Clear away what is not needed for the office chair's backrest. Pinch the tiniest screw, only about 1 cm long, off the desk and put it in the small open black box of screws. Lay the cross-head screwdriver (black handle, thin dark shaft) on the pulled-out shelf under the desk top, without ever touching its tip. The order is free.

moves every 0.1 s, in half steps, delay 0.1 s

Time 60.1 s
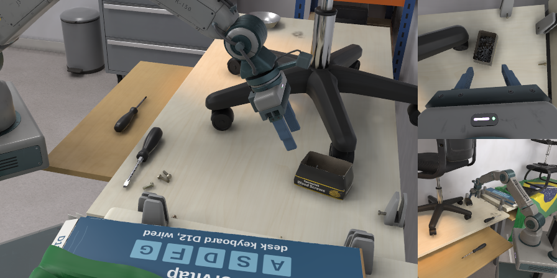C531 R541639478545589489477499403065e438554507

R448492511
R469494508
R486498504
R494500500
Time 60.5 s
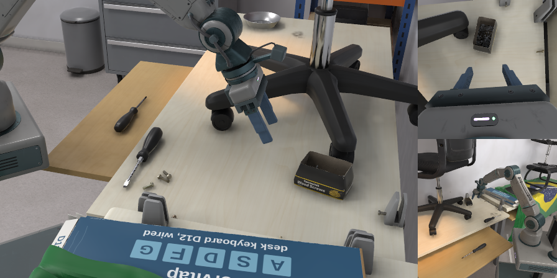C531 R531637480545589490477500403068e429545508

hold
R502500501
hold
hold
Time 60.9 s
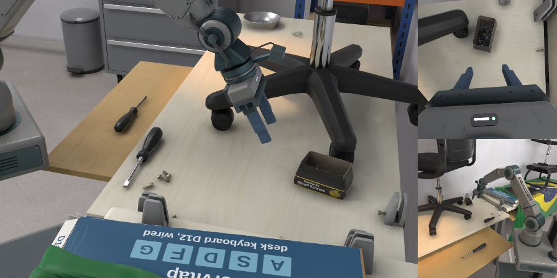C531 R531637480545589490477500403068e429545509

hold
hold
hold
hold
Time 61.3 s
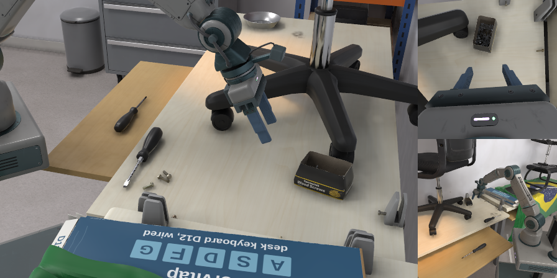C531 R531637480545589490477500403068e429545509

hold
hold
hold
hold
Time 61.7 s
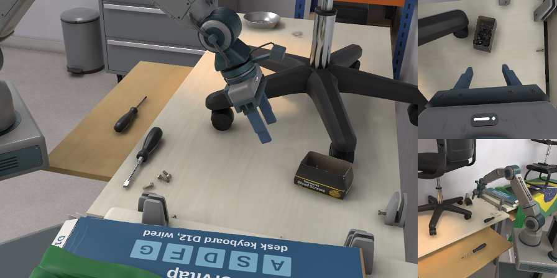C531 R531637480545589490477500403068e429545509

done
